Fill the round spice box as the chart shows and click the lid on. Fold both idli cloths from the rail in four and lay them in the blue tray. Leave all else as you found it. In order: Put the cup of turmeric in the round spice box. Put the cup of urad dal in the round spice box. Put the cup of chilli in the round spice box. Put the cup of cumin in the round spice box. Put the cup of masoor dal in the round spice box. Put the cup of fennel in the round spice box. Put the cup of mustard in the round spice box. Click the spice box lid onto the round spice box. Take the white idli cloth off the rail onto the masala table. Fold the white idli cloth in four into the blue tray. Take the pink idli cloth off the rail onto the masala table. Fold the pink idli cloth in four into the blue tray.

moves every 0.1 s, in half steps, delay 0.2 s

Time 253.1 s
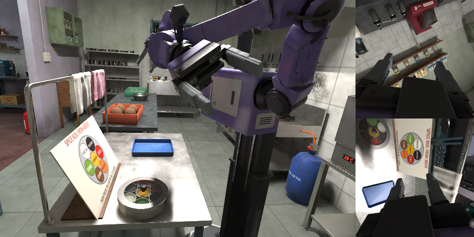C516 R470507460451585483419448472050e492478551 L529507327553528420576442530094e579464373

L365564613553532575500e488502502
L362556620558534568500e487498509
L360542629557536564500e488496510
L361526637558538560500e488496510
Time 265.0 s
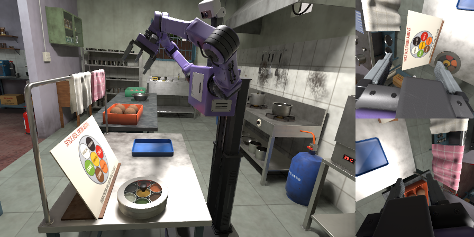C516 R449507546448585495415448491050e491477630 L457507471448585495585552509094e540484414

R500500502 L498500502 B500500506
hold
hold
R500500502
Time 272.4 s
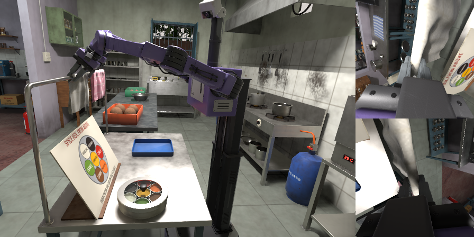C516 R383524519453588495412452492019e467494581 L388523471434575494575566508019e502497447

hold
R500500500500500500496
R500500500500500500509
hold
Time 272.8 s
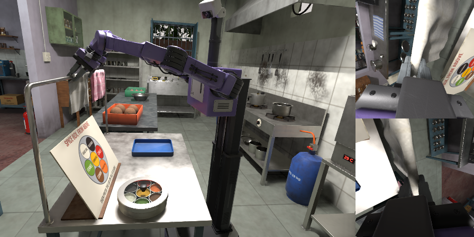C516 R383524519453588495413452491018e466494581 L388523471434575494575566508019e502497447

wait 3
R502498502 L500498500
R502496502 L502498500
L504496499
R504494501 L504494501
L504494501
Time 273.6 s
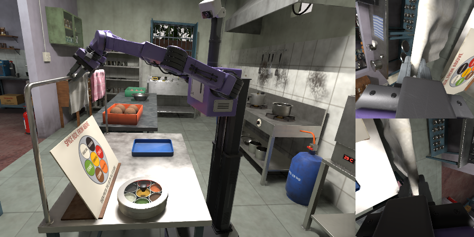C516 R383524519453588495413452491019e467494581 L388523471434575494575566508019e502497447

R504492501 L504494501
R504492501 L506494501
R504492501 L506492501500500500497
R504492501 L506492501500500500496
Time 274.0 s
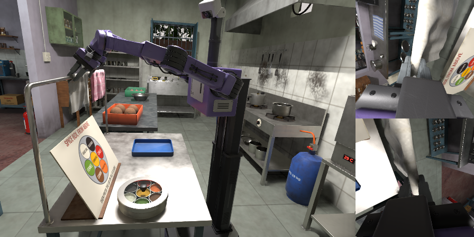C516 R383523519453588495413452491019e467493581 L388523471435575493575566508019e502497446

R504492501 L504492501500500500509
R506492501 L506492501
R506492501 L506492501
R504494499 L504492501
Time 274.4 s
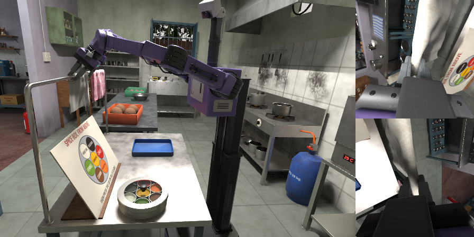C516 R384522519453588495412453491019e467493581 L389523471435576494575565508019e502496446

R504496499 L504494501
R504496499 L504494501
R504494499 L504494501
R504494501 L504494501
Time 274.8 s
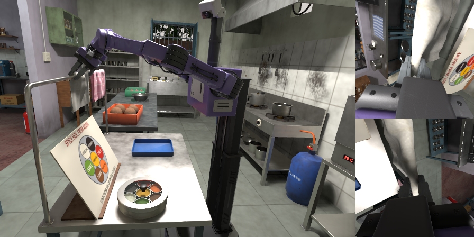C516 R384521519453588495413452491018e467492581 L389522471435576494575566508019e503496446

R504496501500500500497 L504496501
R502496502500500500496 L502496500500502500497
R502496500 L502498500500500500496
R502496500500500500497e496504501 L504496499
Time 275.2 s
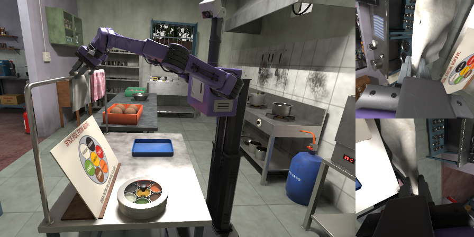C516 R385520519452588495413452491015e467492582 L390520472434575494575566508018e503495445

R502496500 L502498500500500500497e499504496
R502496500500500500497 L502496500
R502496502 L504496499500500500497
R502494502500500500497 L504496501
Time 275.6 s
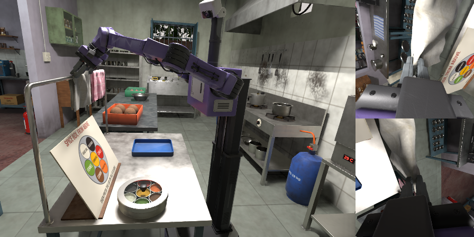C516 R385520519452588495413452491011e467492582 L391520472434575494575566508011e503495445

L504498501500500500497
R502496500
R502496500 L504506501
hold
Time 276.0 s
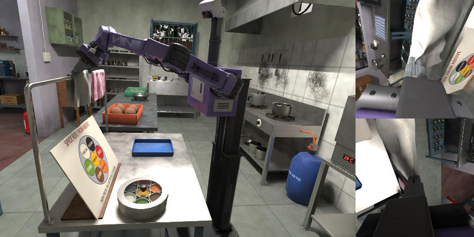C516 R386519520452588495413452491002e467492582 L391518472434575494574567508003e504495444

R500498500500500500509
R498500500 L500504498500500498509
hold
L498502500
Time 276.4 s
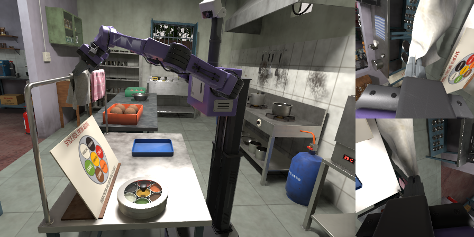C516 R386518520452588495413452491002e467492582 L392518472434575494574566508003e504495443

L498502500
hold
hold
hold
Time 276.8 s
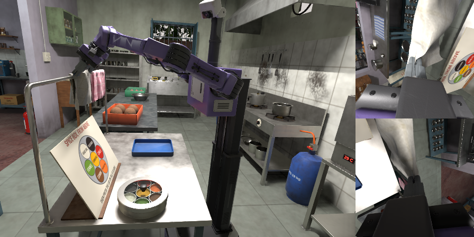C516 R386518520452588495413452491002e467492582 L392519472434575494575566508003e504495444

hold
hold
hold
hold
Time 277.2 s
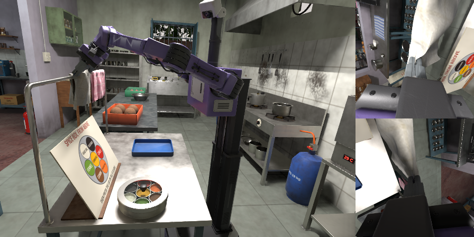C516 R386518520452588495413452491002e467492582 L392519472434575494575566508003e504495444

hold
hold
hold
hold
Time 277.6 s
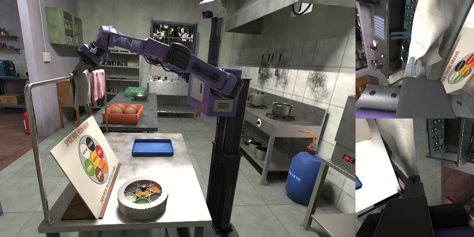C516 R386518520452588495413452491002e467492582 L392519472434575494575566508003e504495444

hold
hold
hold
hold
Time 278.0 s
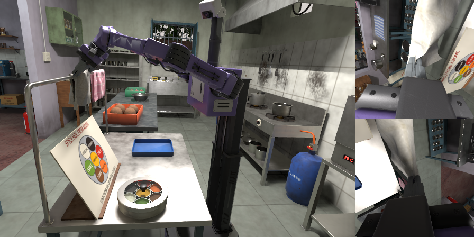C516 R386518520452588495413452491002e467492582 L392519472434575494575566508003e504495444

hold
hold
R504492499500500500504 L504494499500500498504
R508486500 L508486500
R512476500 L513476502
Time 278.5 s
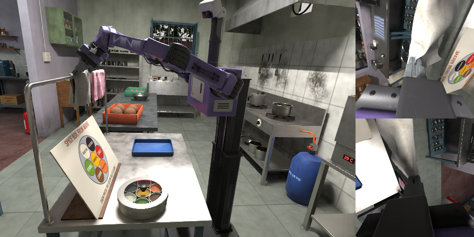C516 R386518520452588495413452491002e467492582 L392519472434575494575566508003e504495444

R516470501 L516470501
R521466502 L521466502
R523464502 L523464502
R525460503 L525460501
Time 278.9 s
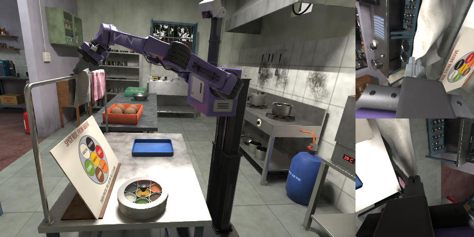C516 R387516520452588495413452491002e468490583 L393517472435575494575566508003e505493444

R527456503500500502500 L525456501
R529452503499502504500 L529450503
R533446502500500508500 L531444504500500498500e513480495
R537438503500500510500e514474522 L535438503
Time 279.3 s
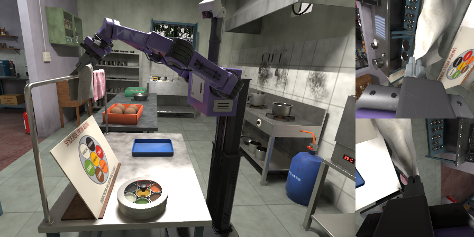C516 R391510520452588495413452491002e469487584 L396511472435575493575566508003e507490442

R539432503500500512500 L537432503499500496500
R544430504498500513500 L539428503
R547428503498500513500 L543426502499500496500
R552432504498502513500 L547430503
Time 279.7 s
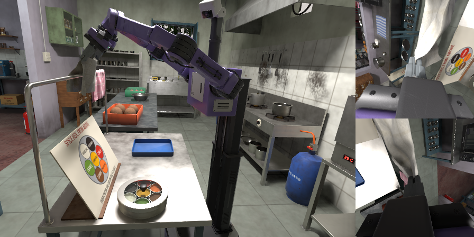C516 R396501520448585494415447492002e472482587 L402501473435576493576565507003e509487442

R558440503500502512500 L554438504501500496500
R566458504500502510500e522474532 L562456502501500494500
R574476502 L571476501500500492500
R586498500500500498500 L585498498500500488500e540488456
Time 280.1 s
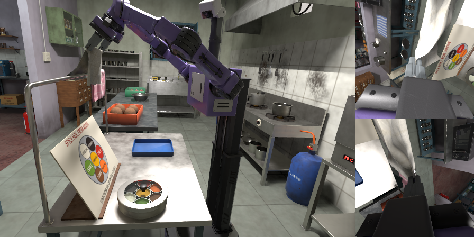C516 R404490521442581494419441492002e476477591 L409490473436577493577564507003e513481442

R599516497502500489500 L599516495501500484500e548492444
R606534492503500483500 L608532491503500481500e551498437
R608544488503500481500 L610542487502500479500e555502438
R597554486503500481500 L599554483502500479500
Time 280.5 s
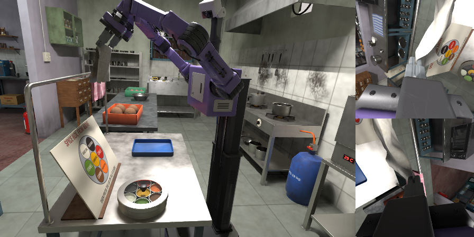C516 R417488521440580494420440493002e479473597 L421488473440580494579560507003e519479436

R582564482503500481500 L584564482502500479500
R568578481503500481500 L568578481503500481500
R559590480503500481500e490510500 L559592479501500482500
R553604478501500484500e482518499 L552604476501500484500
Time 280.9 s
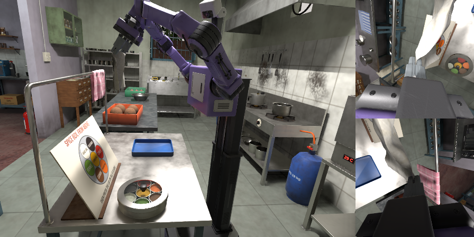C516 R432495519448585495415448492002e482471600 L437495471448585495585552508003e527479427

R550612476501500484500e477524496 L550612474501500484500
R546618475501500485500e474526493 L546620475503500483500
R542622476501500484500e473530487 L543622478503500483500e518552458
R537624479501500484500e471534485 L537624479501500484500e513552463
